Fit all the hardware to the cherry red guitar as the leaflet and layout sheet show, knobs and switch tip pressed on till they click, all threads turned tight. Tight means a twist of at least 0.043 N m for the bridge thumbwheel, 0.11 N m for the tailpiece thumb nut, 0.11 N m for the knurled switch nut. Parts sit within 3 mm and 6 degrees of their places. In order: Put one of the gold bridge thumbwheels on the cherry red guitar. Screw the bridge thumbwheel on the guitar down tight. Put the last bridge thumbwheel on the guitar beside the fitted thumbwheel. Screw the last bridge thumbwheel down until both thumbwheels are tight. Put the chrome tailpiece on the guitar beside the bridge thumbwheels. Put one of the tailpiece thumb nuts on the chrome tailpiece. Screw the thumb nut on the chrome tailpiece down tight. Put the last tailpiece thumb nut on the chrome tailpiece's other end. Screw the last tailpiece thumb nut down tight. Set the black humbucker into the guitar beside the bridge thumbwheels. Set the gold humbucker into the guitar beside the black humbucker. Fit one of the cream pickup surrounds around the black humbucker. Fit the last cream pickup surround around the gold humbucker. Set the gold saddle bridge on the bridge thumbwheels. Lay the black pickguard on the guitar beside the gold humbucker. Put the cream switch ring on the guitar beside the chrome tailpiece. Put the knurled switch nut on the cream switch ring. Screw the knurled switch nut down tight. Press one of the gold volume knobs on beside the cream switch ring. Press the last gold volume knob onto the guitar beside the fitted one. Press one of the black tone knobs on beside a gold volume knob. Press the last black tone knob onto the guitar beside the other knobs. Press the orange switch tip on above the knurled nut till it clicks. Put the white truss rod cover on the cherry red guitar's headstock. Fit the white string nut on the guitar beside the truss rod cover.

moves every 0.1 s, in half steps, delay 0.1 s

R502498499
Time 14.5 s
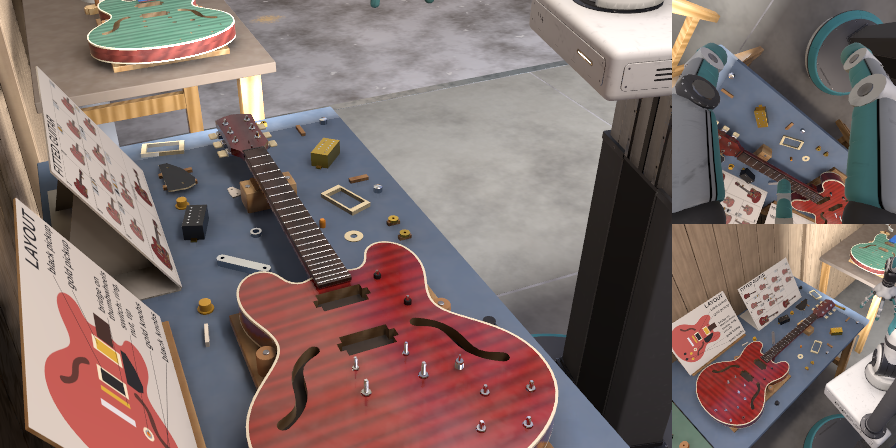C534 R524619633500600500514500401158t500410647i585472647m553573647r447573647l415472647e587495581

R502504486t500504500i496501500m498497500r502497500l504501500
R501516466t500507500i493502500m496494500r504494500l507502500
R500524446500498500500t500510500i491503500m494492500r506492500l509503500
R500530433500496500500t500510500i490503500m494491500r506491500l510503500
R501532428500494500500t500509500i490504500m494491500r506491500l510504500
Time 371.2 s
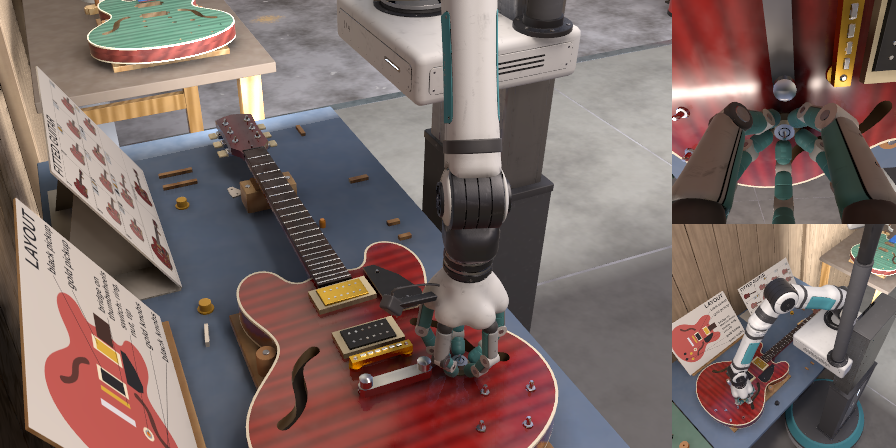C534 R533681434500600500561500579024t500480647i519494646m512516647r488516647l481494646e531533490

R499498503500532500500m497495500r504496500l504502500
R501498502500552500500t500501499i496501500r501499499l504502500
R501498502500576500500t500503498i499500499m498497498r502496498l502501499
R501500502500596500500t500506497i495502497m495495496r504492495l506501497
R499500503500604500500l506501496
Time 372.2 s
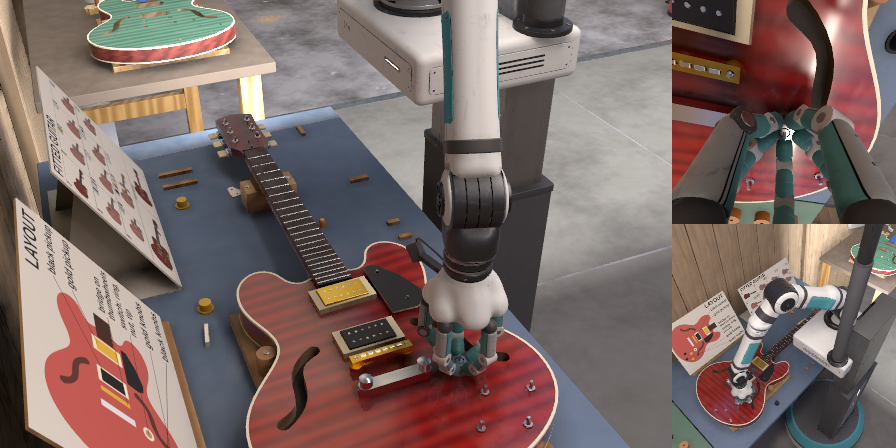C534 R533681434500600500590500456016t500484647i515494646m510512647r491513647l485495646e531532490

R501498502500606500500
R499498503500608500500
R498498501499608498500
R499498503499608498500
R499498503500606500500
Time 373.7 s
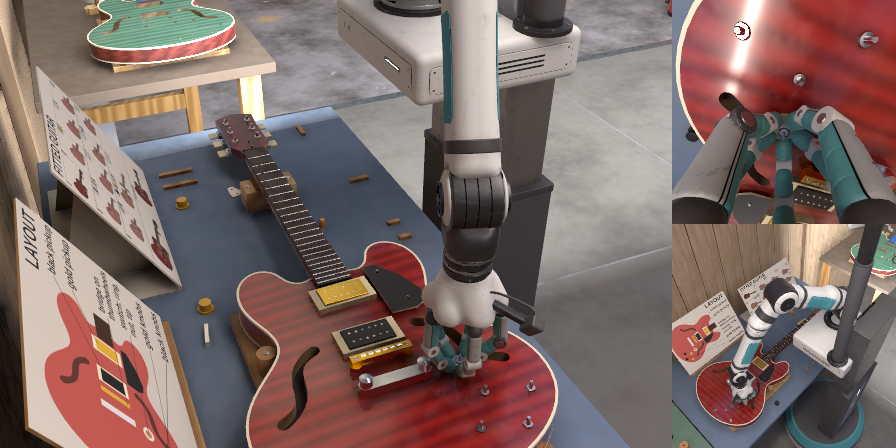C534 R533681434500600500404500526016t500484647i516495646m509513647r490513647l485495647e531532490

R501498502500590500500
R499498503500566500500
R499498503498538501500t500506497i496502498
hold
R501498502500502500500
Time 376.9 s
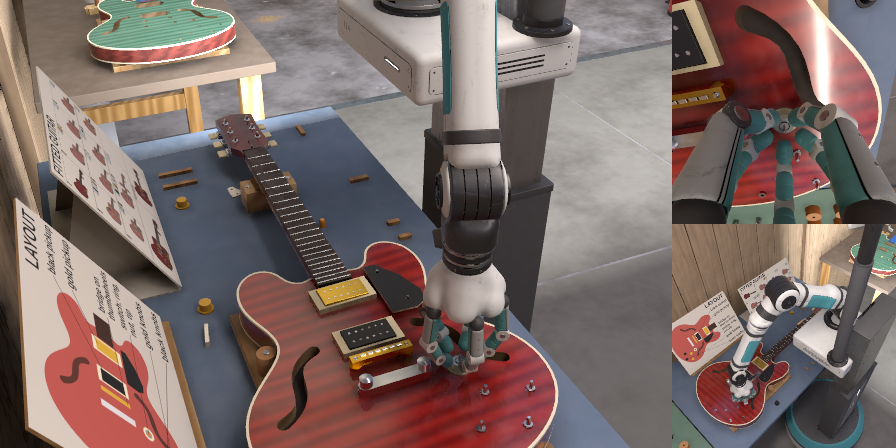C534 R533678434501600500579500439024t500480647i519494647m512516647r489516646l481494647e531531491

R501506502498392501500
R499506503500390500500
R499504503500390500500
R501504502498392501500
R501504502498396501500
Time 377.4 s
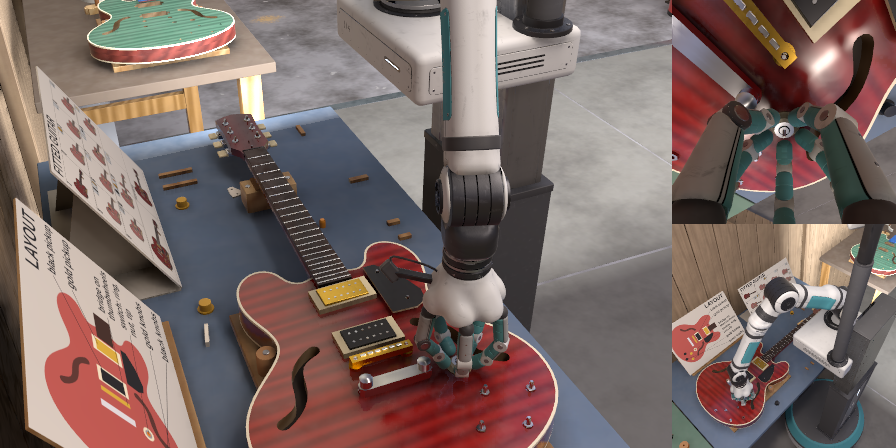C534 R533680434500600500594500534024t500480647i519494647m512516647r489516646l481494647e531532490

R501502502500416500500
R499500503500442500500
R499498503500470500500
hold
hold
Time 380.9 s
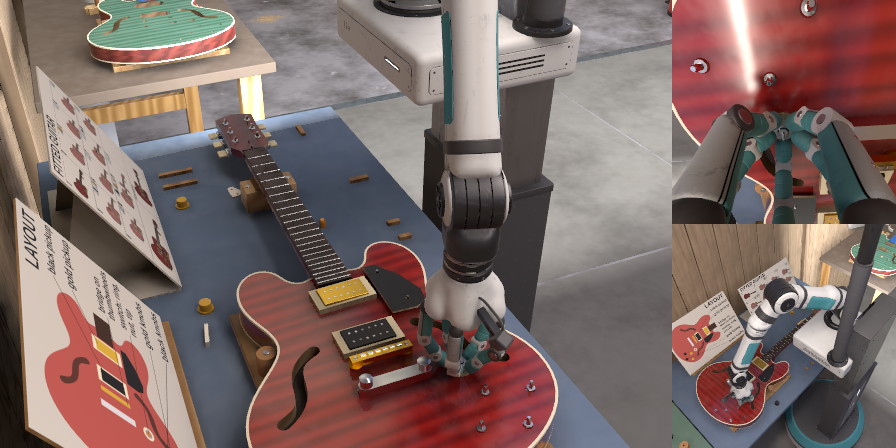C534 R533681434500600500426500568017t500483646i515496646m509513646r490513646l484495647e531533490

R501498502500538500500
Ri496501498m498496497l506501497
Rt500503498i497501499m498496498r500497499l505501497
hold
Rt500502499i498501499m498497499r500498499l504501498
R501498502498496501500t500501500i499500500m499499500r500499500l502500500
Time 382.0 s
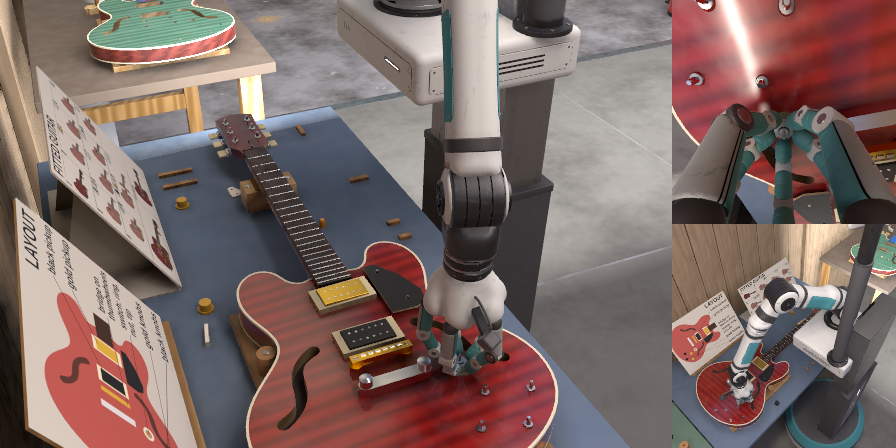C534 R533680434500600500427500568019t500482646i516496646m510514647r489514646l483494647e531532490

R501488502500398500500t500499500i501499500
R501488502500396500500i502499500m501501500r500501500
R499490503500396500500t500499501l499500500
R499494503500396500500i502499500m501501500
R499498503500396500500
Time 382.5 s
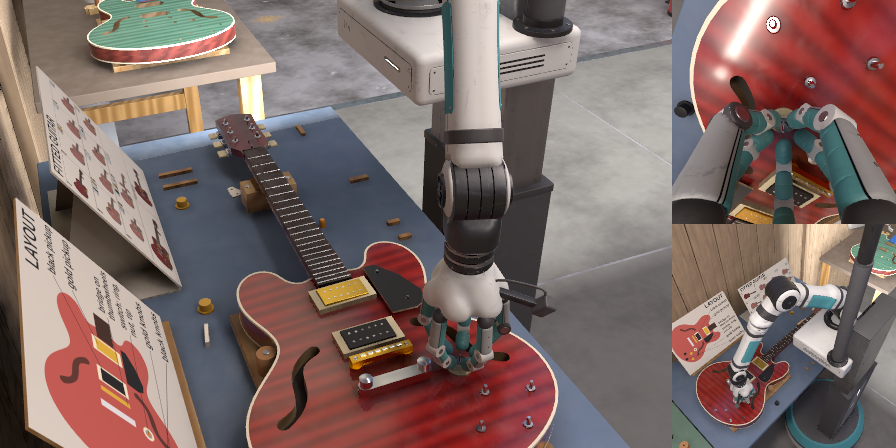C534 R533678434500600500402500481022t500480647i518494646m511516647r489515646l482494647e531530491

R501500502500396500500r499501501
R499498503500396500500
R499498503500396500500
R499498503500396500500
R501500502500396500500
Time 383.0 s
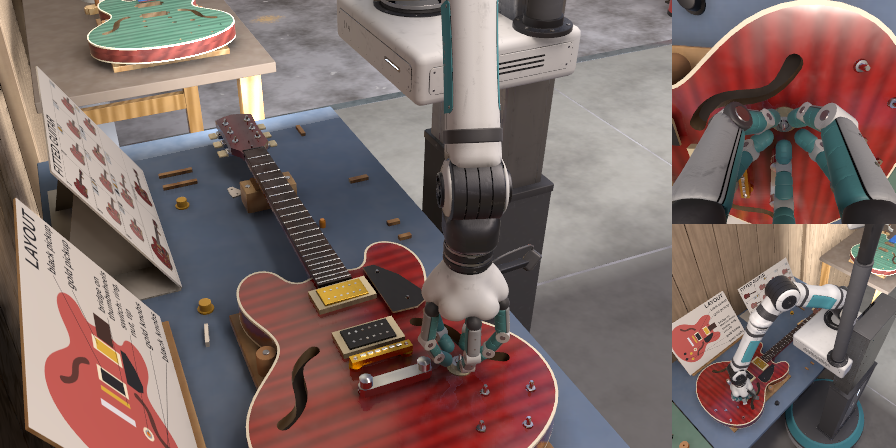C534 R533678434500600500459500409024t500480647i519494646m512516647r488516647l481494647e531530491

R501502502500396500500
R501504502500394500500
R499506503500394500500
R499506503500396500500
R501506502500396500500
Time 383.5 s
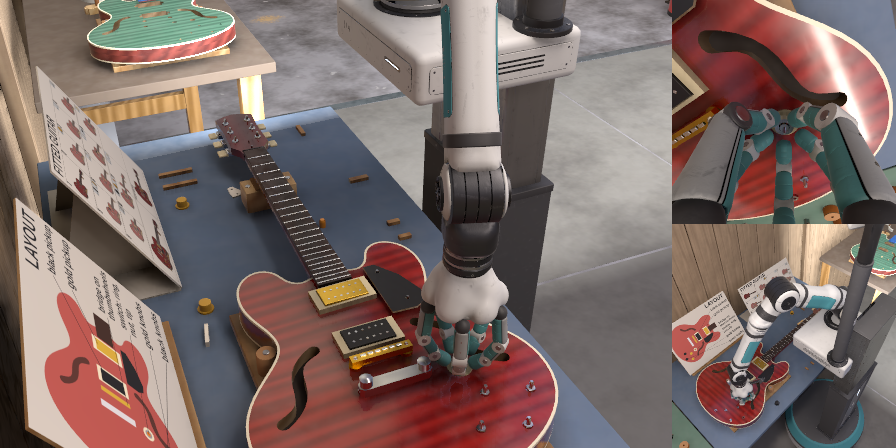C534 R533679434500600500552500414024t500480647i519494646m512516647r488516647l482493647e531531491

R500506500500404500500
R501504502500426500500l498500500
R499502503498452501500l499500500
R500500504498478501500
R501498502500494500500
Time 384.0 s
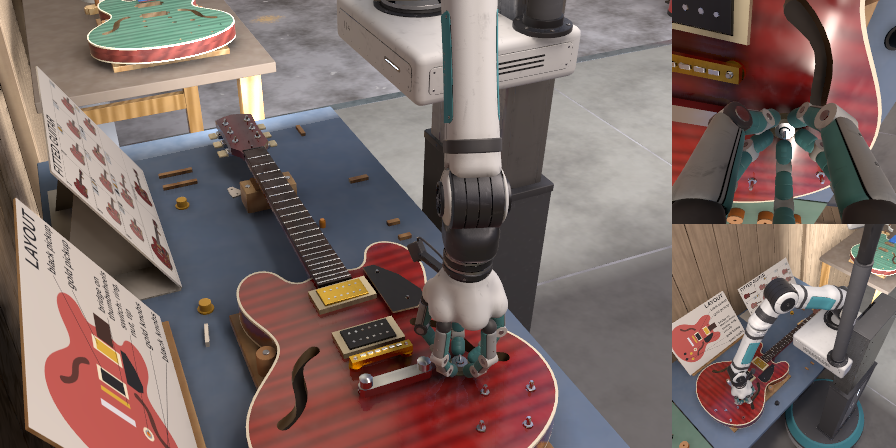C534 R533681434500600500594500465024t500480647i519494646m512516647r488516647l481494646e531532490

hold
hold
R499498503500506500500t500503500i498501500m498498500r502497500l502501500
R499498503500514500500t500506500i496501500m497496500r503496500l504502500
R499498503500532500500m497496500r504495500l505502500
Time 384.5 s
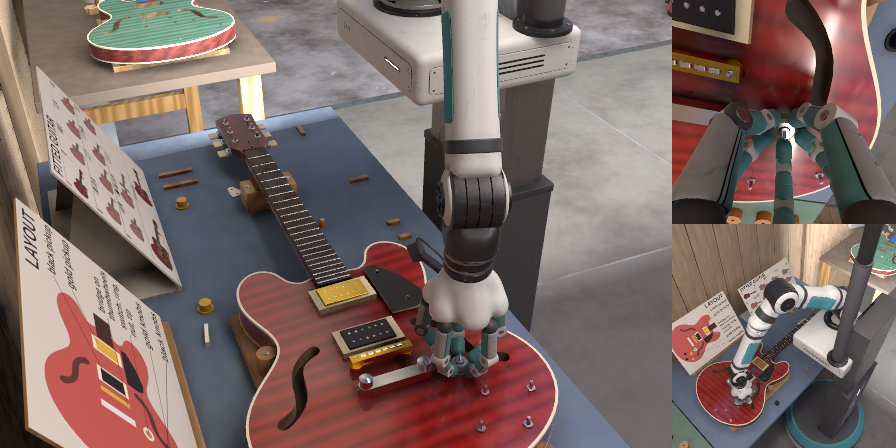C534 R533681434500600500593500463022t500481647i518494646m511516647r489515647l482494647e531532490

R501498502500552500500t500504500i495501500m497496500l505502500
R501498502500576500500t500503498i497501498m498497498r503496497l503501498
R501500502500594500500t500505496i494503496m495495495r504494495l505501496
R499500503500604500500
R499498503498606501500t500504497i496503497m497497497r503496497l503500498
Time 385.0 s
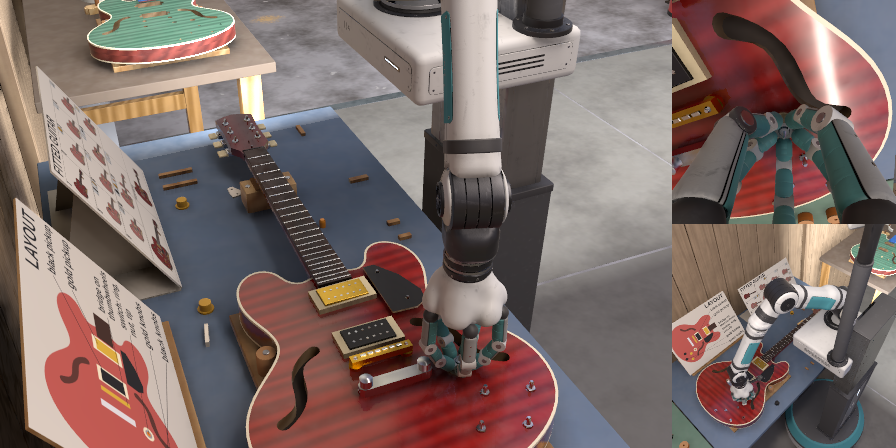C534 R533681434500600501553500415016t500484647i516494646m510513646r491513647l485496646e531533490

R501498502498608501500t500504498m497497498l503499499
R501498502499608498500i495503497m496496498r503495497
R501498502499606498500l504499498
R501498502500606500500i496503498r504495497
R501498502500606500500
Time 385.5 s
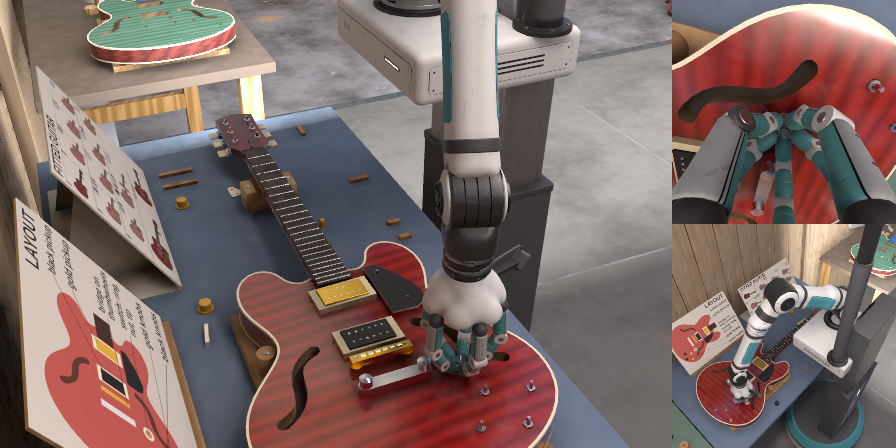C534 R533681434500600500459500409016t500484646i516494646m509513646r490512646l485495646e531532490

R499498503500606500500
R499498503500608500500i497502499m498497499r503496498l504500499
R501498502500608500500i496502498m497497498r504496497
R501498502500606500500
R501500502500606500500m497496497r504495497l504500498
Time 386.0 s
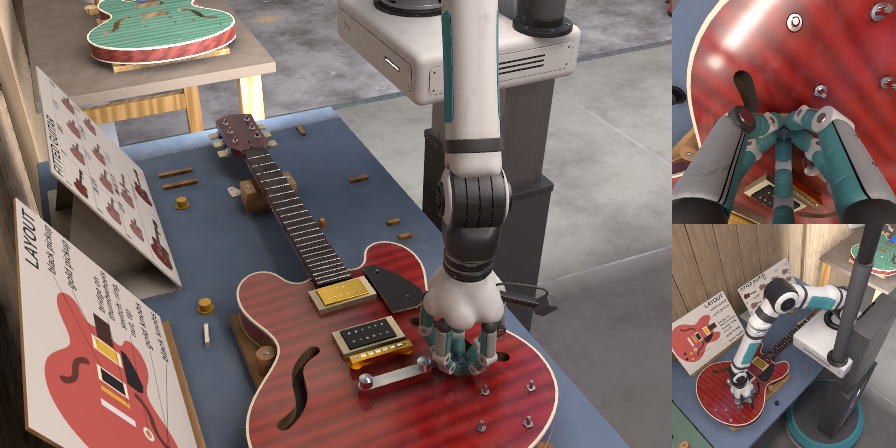C534 R533681434500600500401500484015t500484646i515495646m509513646r490512646l485495646e531532490

R499500503500606500500
R499500503500606500500
R501500502498602501500
R501500502498584501500
R501498502500558500500
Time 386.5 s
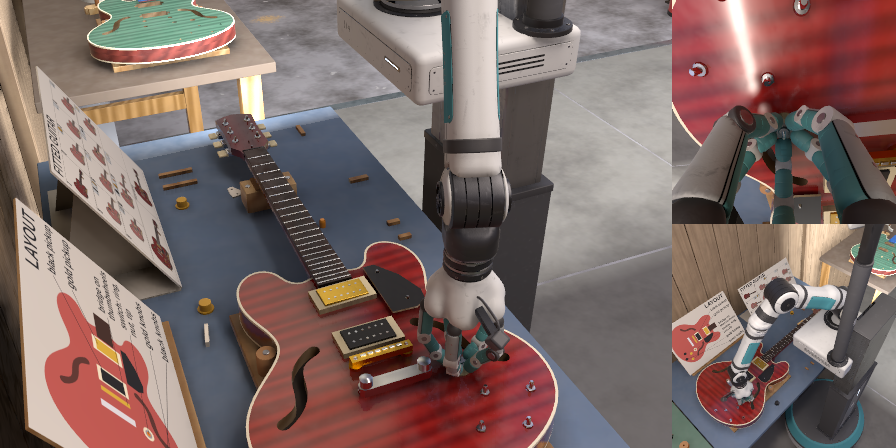C534 R533681434500600500429500571015t500485646i515495646m509512646r491512646l485495646e531532490

R498498501500530500500
R498500501
hold
hold
R499498503500500500500m497498498
hold
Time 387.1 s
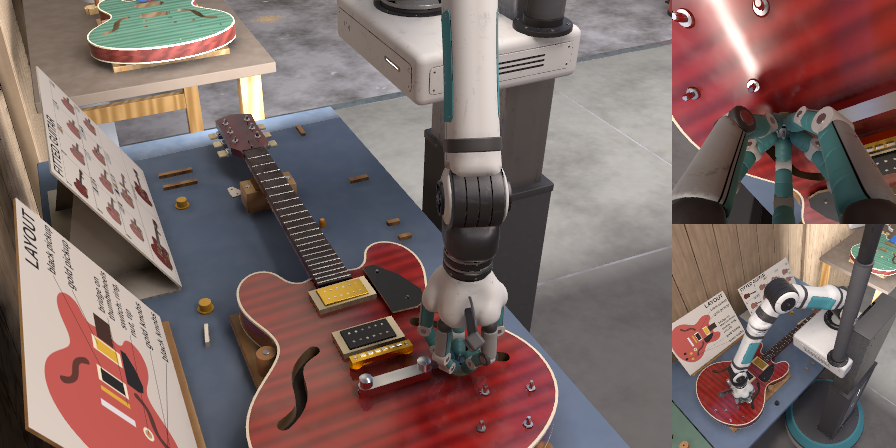C534 R533681434500600500445500583014t500485646i514496645m509512645r491512646l485495645e531532490

hold
Rt500503499i497499499m498499500l504500499
Rt500502499i498499499r502498499l503500499
R501502502500494500500t500501500i499500500m499500500r501500500l501500500
R501504502500488500500t500499500i501500500m501501500r499501500l499500500
R500502500500472500500t500498500i502500500l498500500
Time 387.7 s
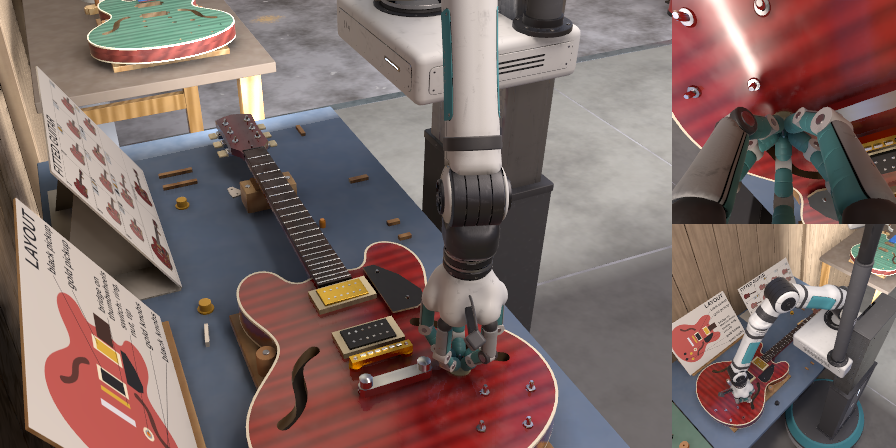C534 R533680434500600500443500582010t500487645i513496644m507511645r492510645l487495645e531532490

R499498503500456500500t500497500m501501500r499502500
R499494503500430500500i503499501m502501500l497499500
R499490503499406498500t500497501m502502500r499503501
R501488502499396498500t500497501r498503501
R499488503500396500500t500497501i502499501m502503501r498503501l498500501
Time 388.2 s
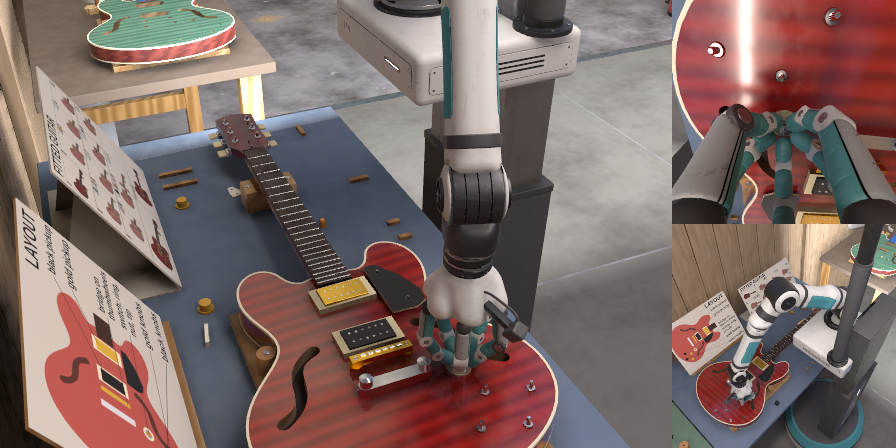C534 R533679434500600500407500536016t500484645i516496645m509513645r491512645l484494645e531531491

R499492503498396501500i502498502r498503501
R501496502500396500500t500498500i503498501m502502501l498500501
R501498502500396500500t500499500i502499501m501502501
R499498503500396500500
R499498503500396500500r500501500
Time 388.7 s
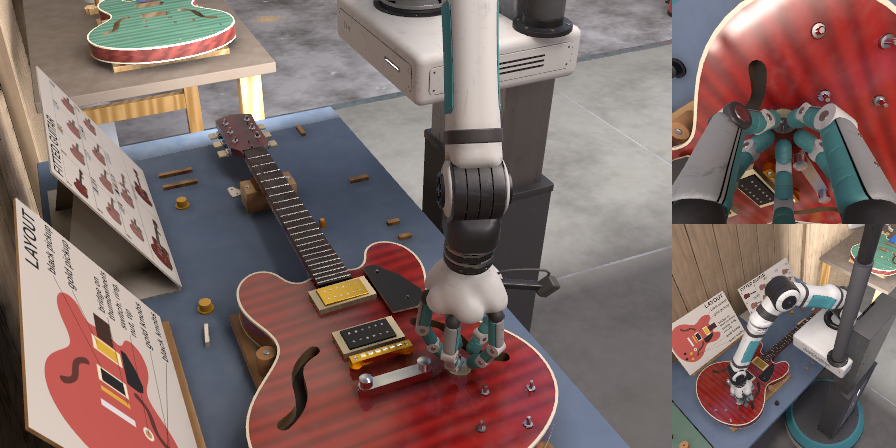C534 R533678434500600500417500445023t500481646i518494646m511515646r488515647l482494646e531530491

R499498503500394500500
R501498502500394500500
R501500502500396500500
R501502502500396500500
R500504504500396500500
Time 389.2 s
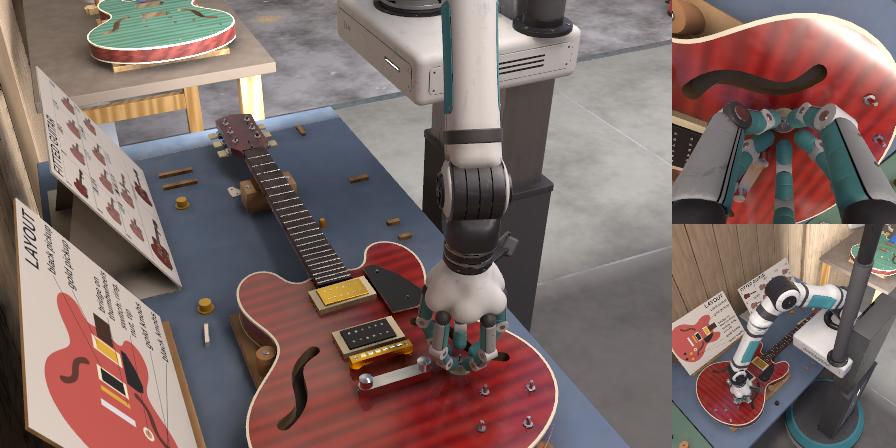C534 R533678434500600500498500400023t500480646i519494647m511516646r488516647l482494646e531530491

R499506503500396500500
R499508503500396500500
R501508502500396500500
R500506500498406501500l497500501
R500502500500428500500
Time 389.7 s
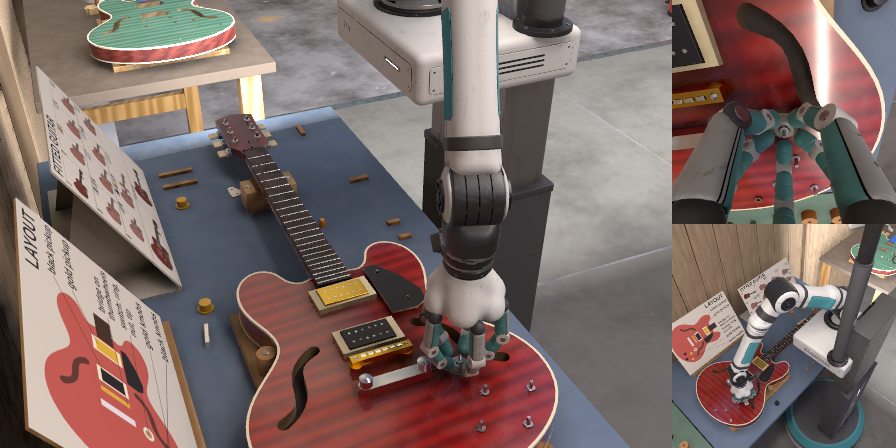C534 R533680434500600500581500441023t500480646i519494647m511516646r488516647l482494646e531532490

R499500503500454500500l499500501
R499500503499480498500
hold
R501498502500500500500
hold
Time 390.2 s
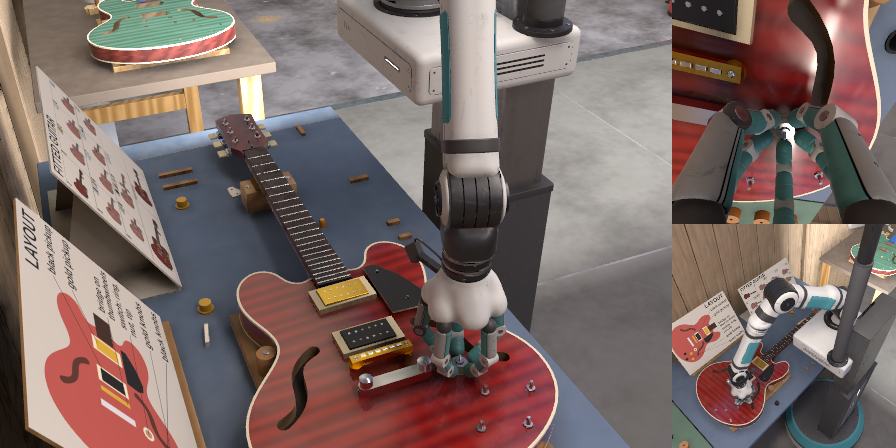C534 R533681434501600500594499466023t500480646i519494647m511516646r488516647l481494647e531532490

hold
R499498503500506500500t500502501i497501500m499498501r502497500l504501500
R499498503500514500500t500504501i495501500m498497501r503496500l505502500
R499498503500532500500t500504500m498496500r503496500l506502499
R501498502500552500500t500501499i499500499m499499499r501499499l502500499
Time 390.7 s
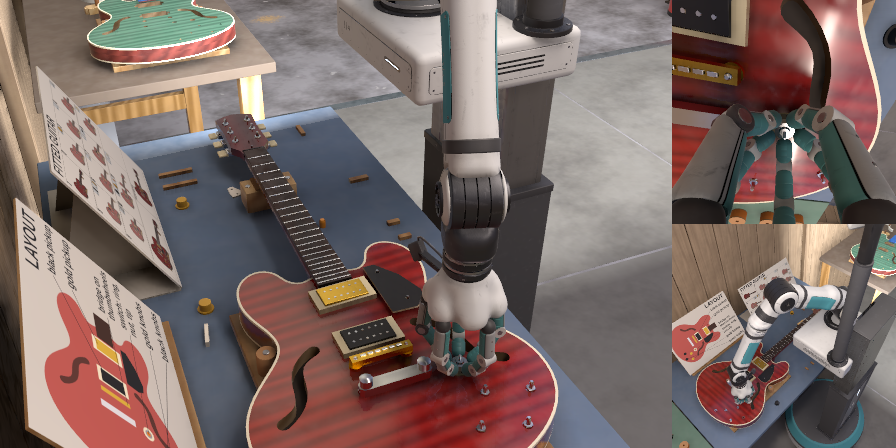C534 R533681434500600500591500459019t500483647i516495647m510515647r490514647l484495647e531532490

R501498502500576500500t500503498i495502497m497495497r503496497l505501497
R501498502500594500500t500506496i492504494m494493494r505492494l509502494
R499498503500604500500m495494496r504492496
R499498503500606500500t500504498i495503497m497497498r502494497l506501497
R499502503500606500500m498498499r501497499
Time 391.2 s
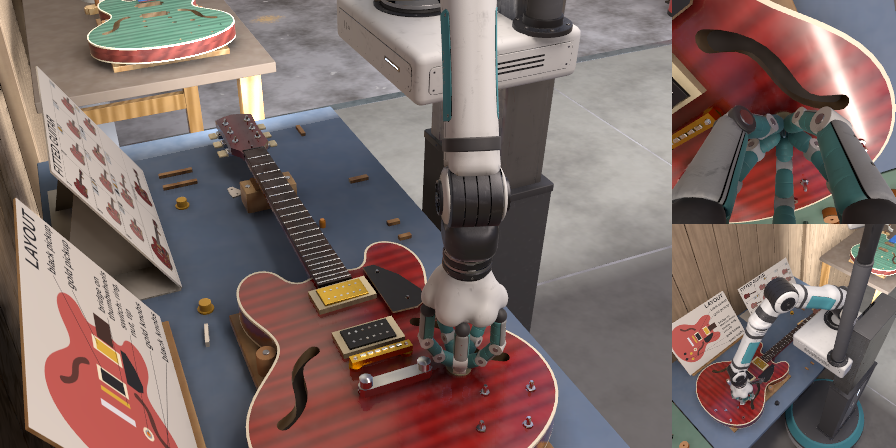C534 R533680434500600500535500406009t500487644i512495644m508510644r493510644l488497644e531532490

R501502502500608500500t500502499i495503498m497497498r502497498l505501498
R501502502500608500500
R501504502500606500500r502497498
R500506504500606500500
R502508504500608500500
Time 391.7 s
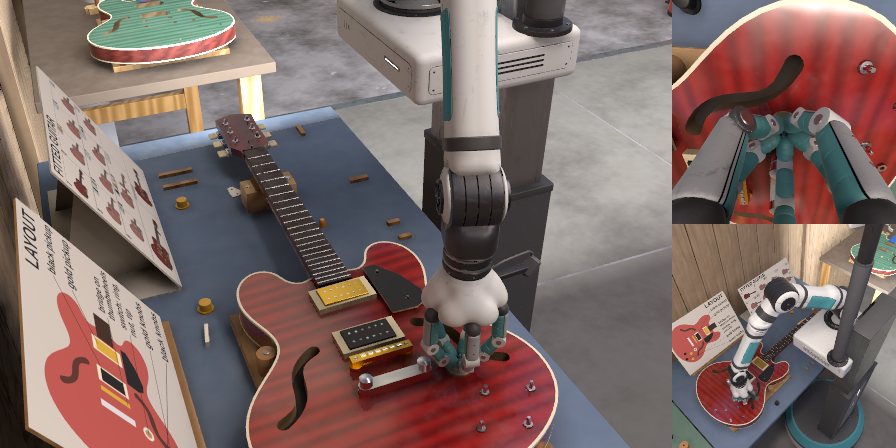C534 R533680434500600500442500419008t500488644i511494644m508509644r494510644l487499644e531532490

R502510504500608500500
R501512502500606500500
R499514503500606500500
R500514504500608500500i497504498
R502514504500608500500
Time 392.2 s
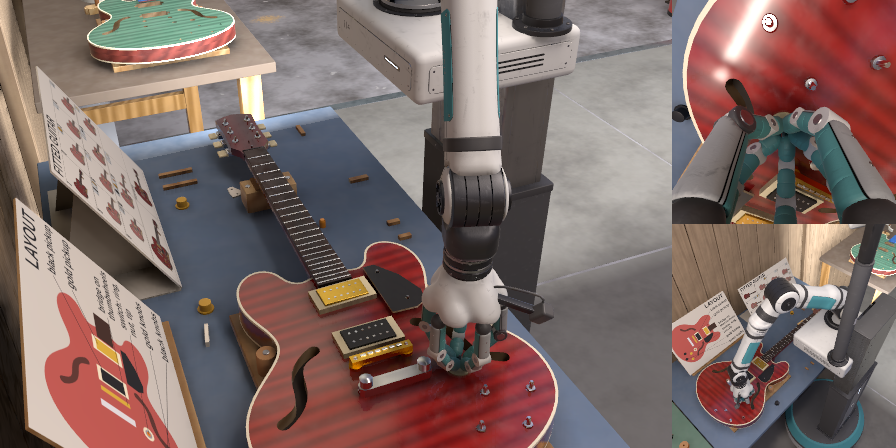C534 R533680434500600500400500503008t500488643i511494644m509508644r495512644l486502645e531532490

R502514504500608500500
R501514502500602500500
R500514504500584500500
R502514504500560500500
R501514502500532500500
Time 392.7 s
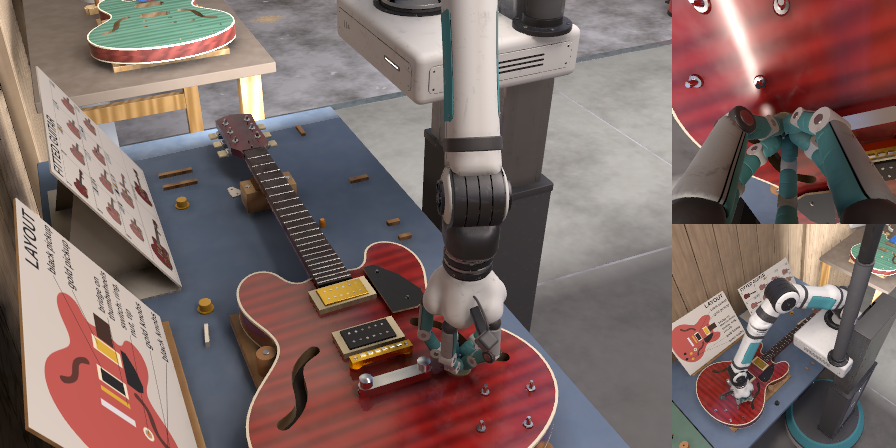C534 R533681434500600500437500578009t500489643i511494643m510508644r497513644l486504644e531533490

hold
hold
R501512502m495499498r500495498l506498497
R501510502t500499501i499503499m496500499r499496499l504497498
Rt500494502i504501501m499505501r496501501l498496500
R499506503t500490504i509499503m502509503r493505503l493494503
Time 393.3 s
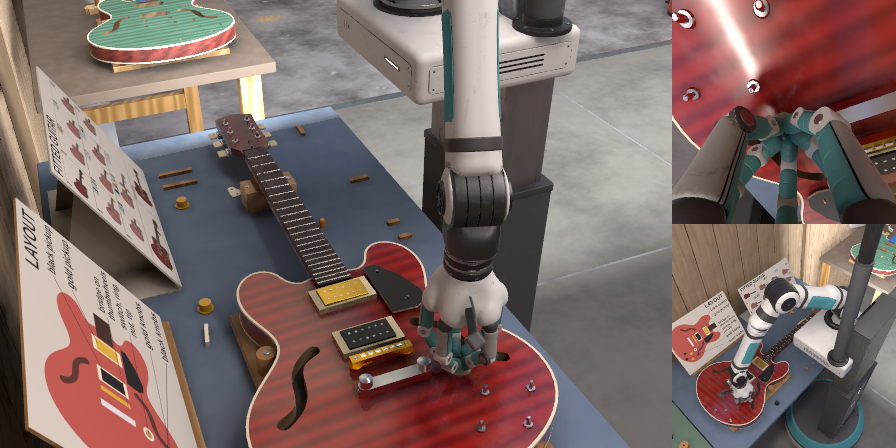C534 R533681434500600500444500583010t500489643i511495643m511508644r497514644l486505644e531533490

R499490503t500489504i509498503m503510503r490504503l492494503
R495470507t500493502i507499502m503511503r491506503l491493503
R471452522m502505501r494502501l496491501
R441448539499498498500m500502500l500494500
R416456551m500499500r499499500
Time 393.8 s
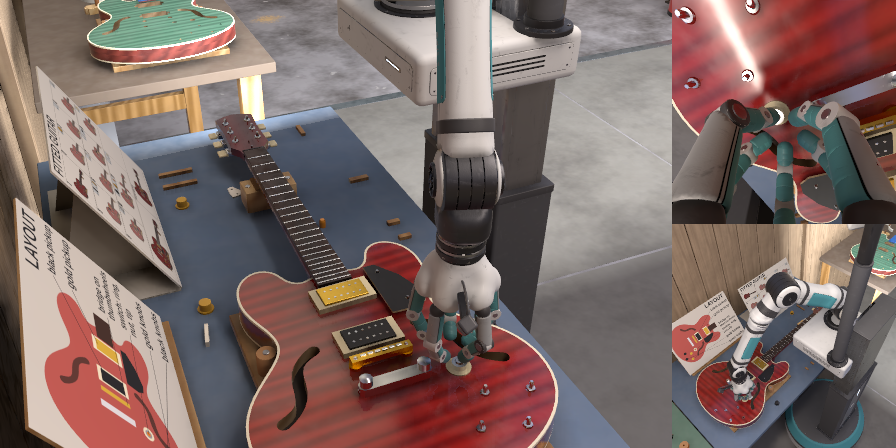C534 R529674437500600500444500583029t500478646i520493646m513519646r487519647l478495646e530528493

R400470559500498500500
R395482562501496502500
R395488562
R395492562503498501500
R393494563502498499500
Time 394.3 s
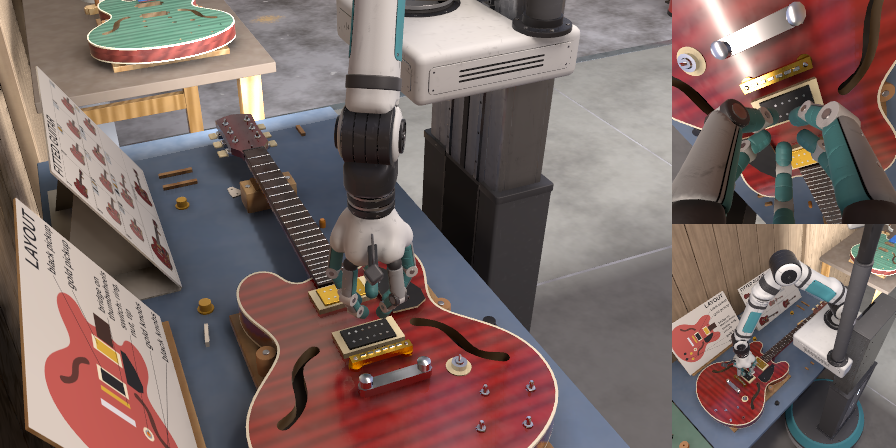C534 R502668451500600499442501582029t500478646i521493646m513518646r487518647l479493646e515518502

R394498565500496500500
R394498565
R395500562501498502500
R396504564501498502500
R396508564501496502500
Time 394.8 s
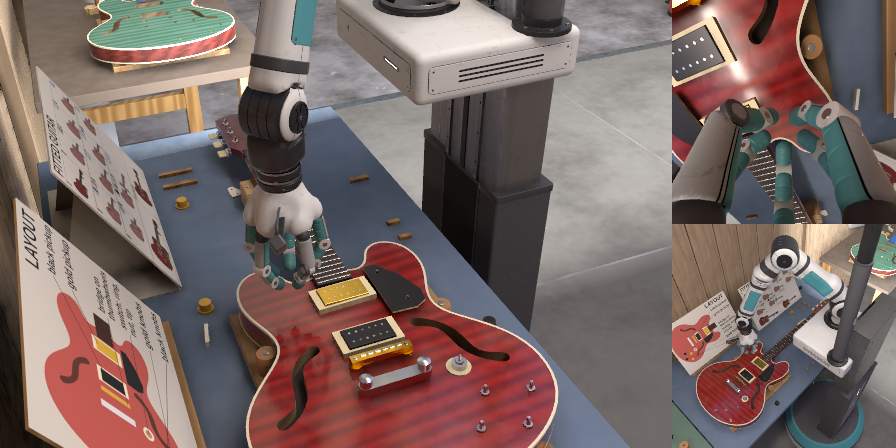C534 R473668467501600500440501580029t500478646i521493646m513518646r487518647l479493646e499516510

R396512564
R397522561501498502500
R402534559501498502500
R420550550
R440564537499498503500
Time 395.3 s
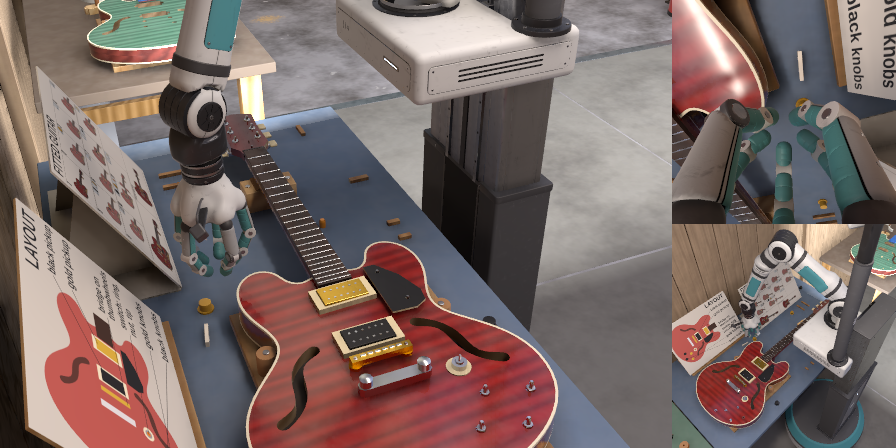C534 R445674482501600500439501579029t500478646i521493646m513518646r487518647l479493646e481521517

R470560520
R491546509
R502524504
hold
hold
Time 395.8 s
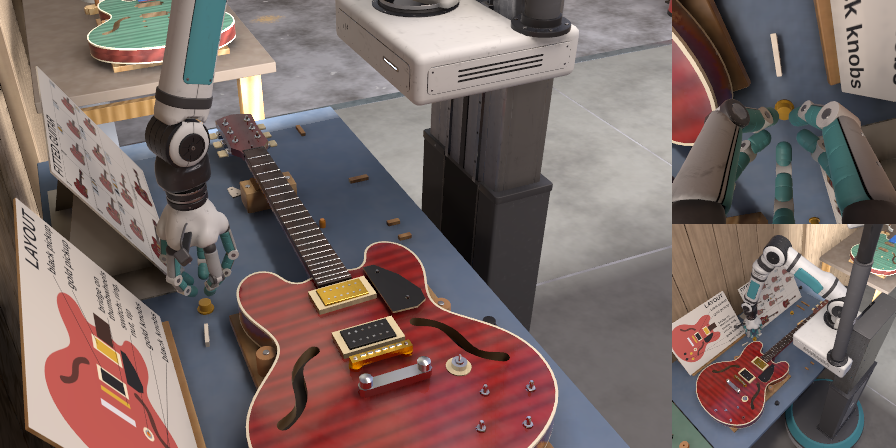C534 R439687486500600500438500578029t500478646i521493646m513518646r487518647l479493646e472532516

R501498502500500500500
hold
R501500502
R501506502
R500514500500498500500
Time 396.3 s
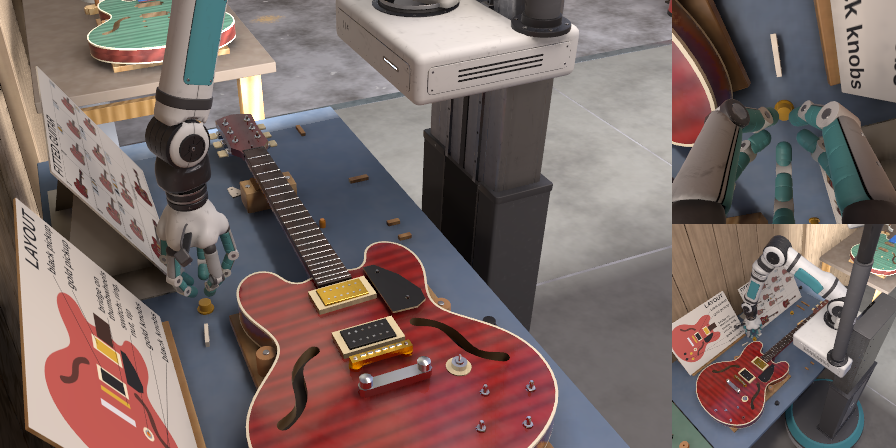C534 R439687486500600500438500578029t500478646i521493646m513518646r487518647l479493646e472532516

R500520500
R501526502
R502528504
R502526504
R501520502
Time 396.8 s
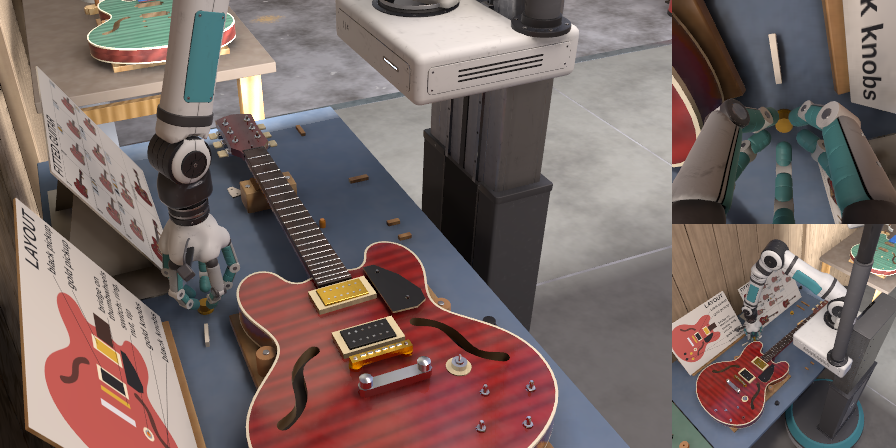C534 R439694486501600500437500578029t500478646i521493646m513518646r487518647l479493646e470537514

R501514502
R501508502
hold
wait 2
Rt500503500i497501500m498498500r502497500l503501500
Rt500505500i496501500m497496500r503496500l506502500
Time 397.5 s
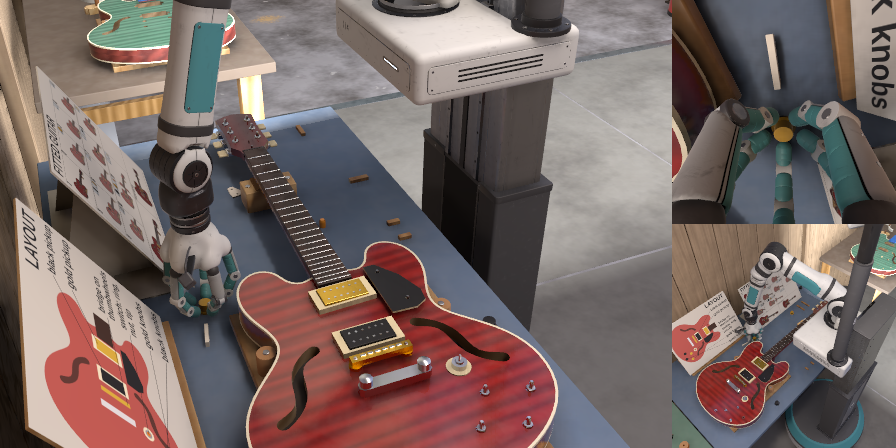C534 R439697485500600500437500578029t500478646i521493646m513518646r487518647l479493646e469540513

Ri496501500r503496500l504501500
Rt500505500i495501500m497496500r503496500l504502500
Rt500505500i495501500m497496500r503496500l504502500
Ri495502500l504501500
Rt500502498i496502497m497496497r503496497l504501497
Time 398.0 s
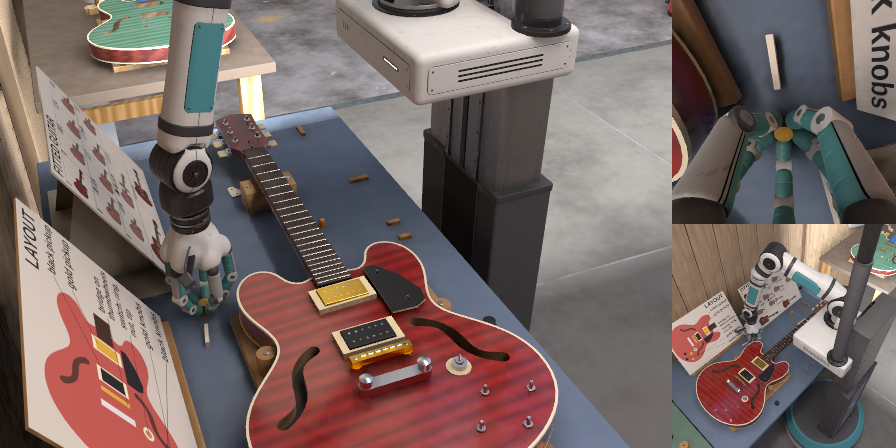C534 R439696485500600500437500578017t500484647i516495647m510513647r490514648l484495647e469540513

Rt500505496i492503494m494493494r506492494l508502494
Rt500508494i489504492m492490492r508489491l511504492
Rm493491493r507490493l510504494
Ri490503494m494491494r507491494
Rt500507496
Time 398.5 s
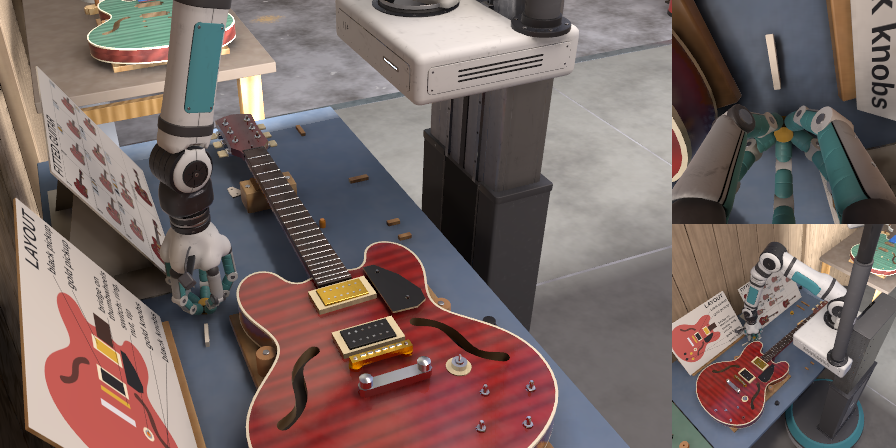C534 R439697485500600500437500578015t500484646i515495646m509512646r491512646l485495645e469540513

hold
hold
R501480502
R503460501
R512432496
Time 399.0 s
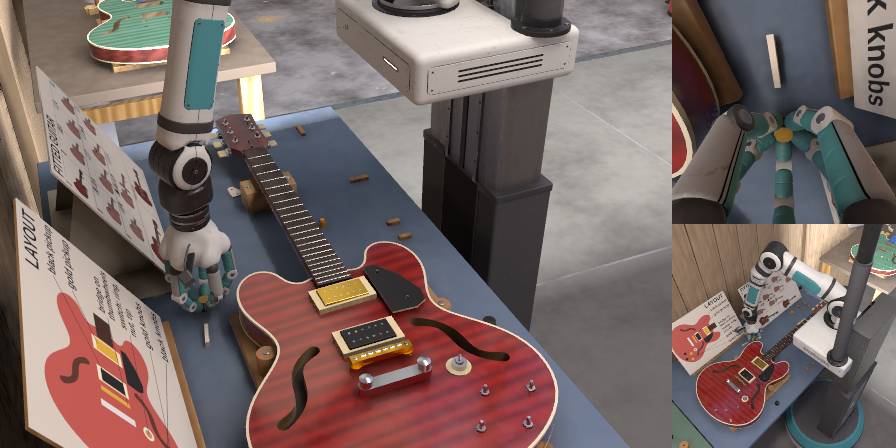C534 R439694485500600500437500578015t500484646i515495646m509512646r491512646l485495645e469539513

R525416487500502500500
R550416470500504500500
R573428454500504500500
R590446443502506499500
R599462439502506499500
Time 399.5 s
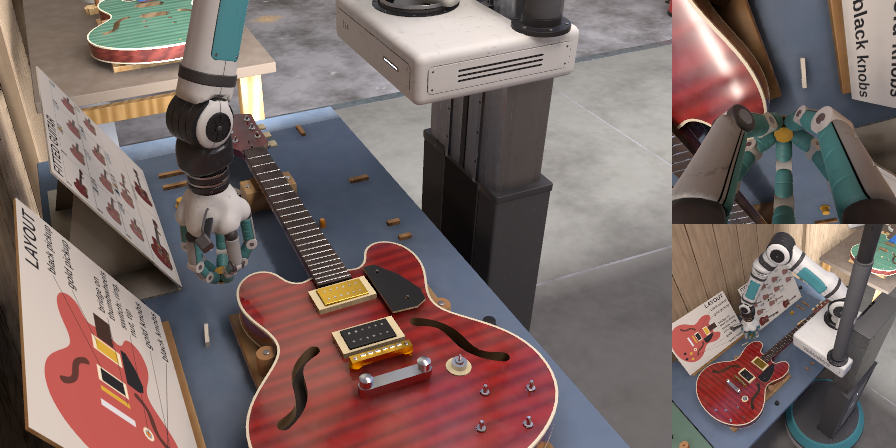C534 R452675478500600500439500579015t500484646i515495646m509512646r491512646l485495645e482523515

R601476438499506498500
R603484437499506498500
R603490437499508498500l509502496
R604492436500508500500
R604496436499506498500
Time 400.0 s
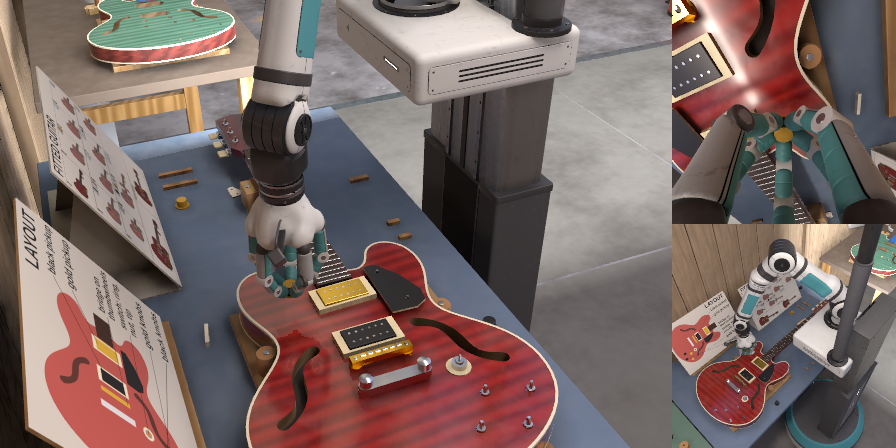C534 R479670461500600501445499583015t500484646i515495646m509512646r491512646l485495646e499519507

R604498436499506498500
R603498437499506498500l510503495
R603498437497506499500
R603500437497506499500
R604500436500508500500
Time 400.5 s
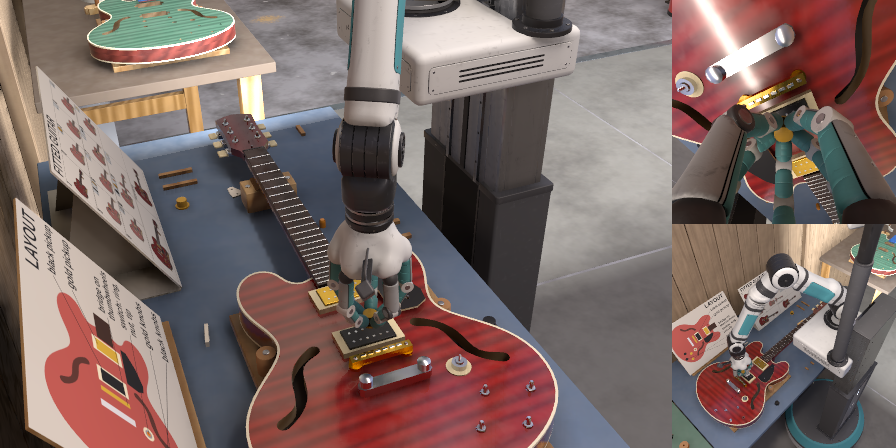C534 R507670444500600500449500586015t500484646i515495646m509512646r491512646l485495646e515521499

R604502436500506500500
R602504435499506498500
R594508441
R582512450499504498500
R559518466
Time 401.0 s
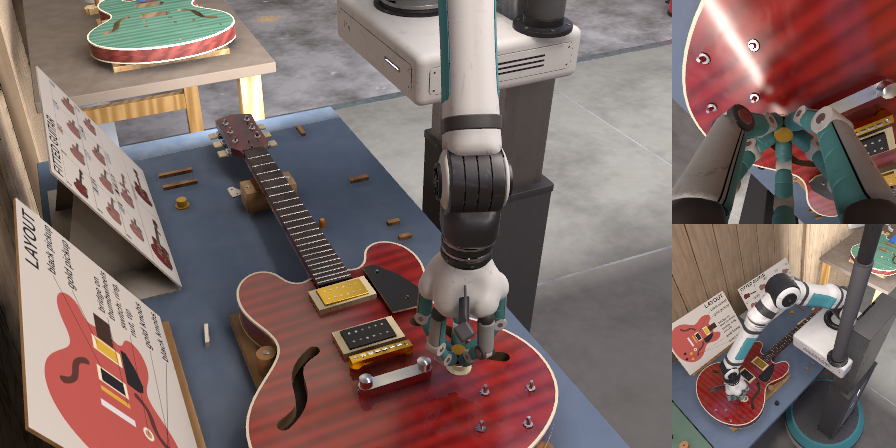C534 R534672427500600501454499589015t500484646i515495646m509512646r491512646l485495646e530529492

R535522480
R514514493
hold
hold
hold
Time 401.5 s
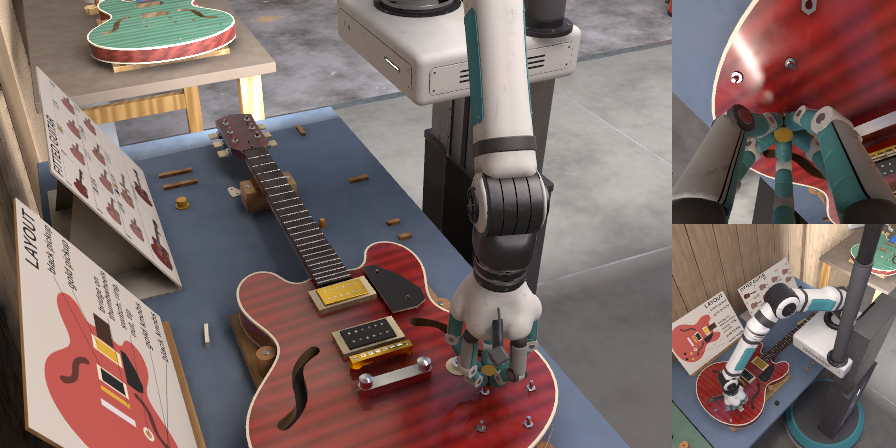C534 R541675423500600501455499589015t500484646i515495646m509512646r491512646l485495646e535535489

R498498501
R497502499498500501500
R497506499i491503495r506490493l510504494
R497508499
R498508501
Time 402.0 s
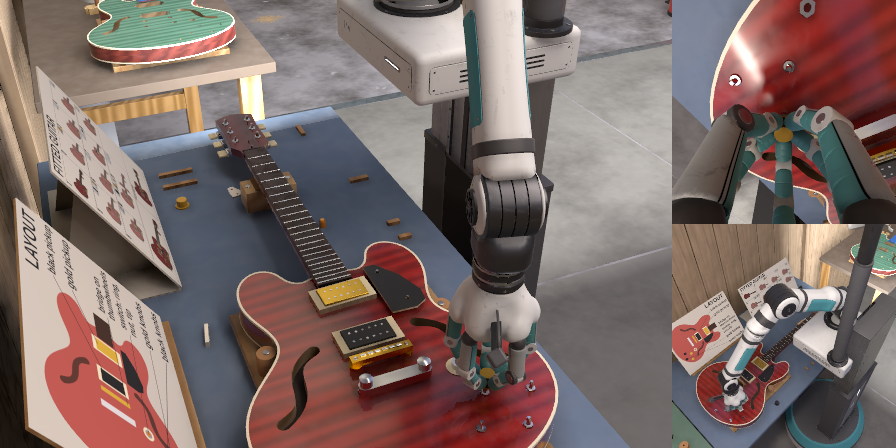C534 R540676422500600500455500589015t500484646i515495646m509512646r491512646l485495646e535535489

R499508503
R499508503
R499508503
R499510503
R499510503
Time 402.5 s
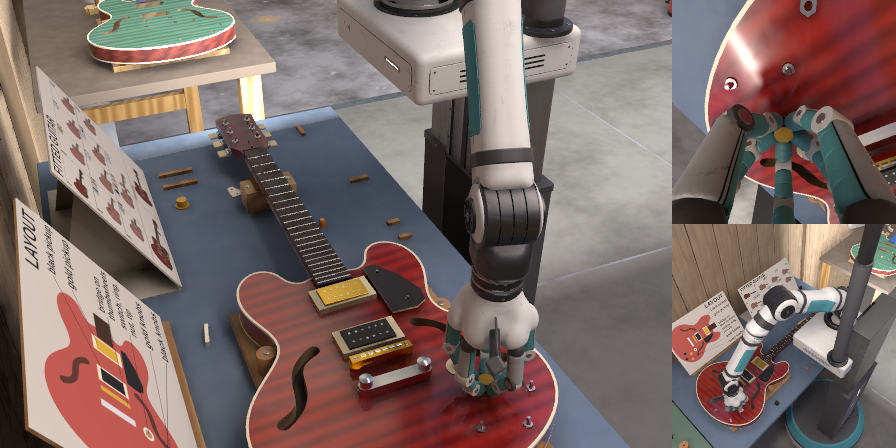C534 R540679422500600500455500589015t500484646i515495646m509512646r491512646l485495646e535537488

R499508503
R501508502
R501510502
R498514501
R498518501t500507497m494491495r507491495
